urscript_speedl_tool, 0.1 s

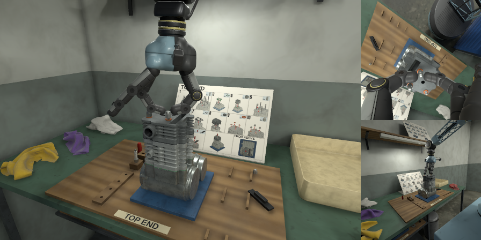R -32 157 473, -8 100 0, -99 -8 -14, 11, tips 0 -18 158, 30 125 157, 0 16 161, -30 125 157. Base. Camera 442, 0 35 94, 100 1 0

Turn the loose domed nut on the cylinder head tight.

speedl(in_tool([0.000, 0.000, 0.000, -0.01, -0.03, 0.16]), a=5)
rq_move(252)
set_thumb([0.000, 0.000, 0.000])
set_index([0.000, 0.000, 0.000])
set_middle([0.000, -0.014, 0.000])
set_ring([0.000, 0.000, 0.000])
set_base([0.000, 0.000, 0.00])
